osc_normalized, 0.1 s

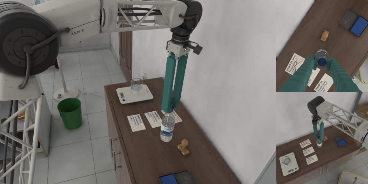R 736 -296 229, 0 0 -100, -95 30 0, 30. Camera 23 -495 829, 71 37 -59, 48 -88 2

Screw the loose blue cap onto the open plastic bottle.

[0.000, 0.000, 0.000, 0.001, 0.000, -0.106, 1.00]
